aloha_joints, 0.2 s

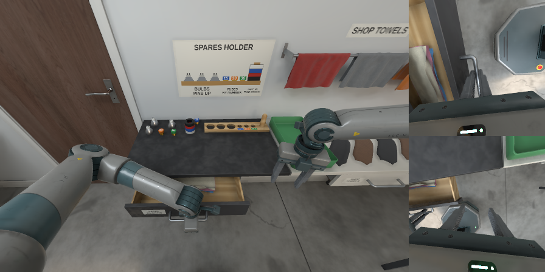R joints 113 57 -124 132 -91 70 -93, 450 -294 928, 0 1 -100, -27 -96 -1, 70. L joints 67 21 -110 124 48 -83 22, 392 45 713, 13 0 -99, -99 -3 -13, 12. Torso joints 702. Base. Head 0 42. Camera 138 -1 1434, 74 0 -67, 0 -100 0
[1.163, 0.366, -1.921, 2.164, 0.845, -1.452, 0.391, 0.09, 1.968, 0.999, -2.172, 2.297, -1.582, 1.228, -1.632, 0.55, 0.702, 0.000, 0.000, 0.000, 0.002, 0.734]

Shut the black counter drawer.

[1.186, 0.374, -1.910, 2.108, 0.869, -1.409, 0.326, 0.00, 1.969, 0.999, -2.172, 2.297, -1.581, 1.229, -1.633, 0.55, 0.702, 0.000, 0.000, -0.001, 0.001, 0.734]
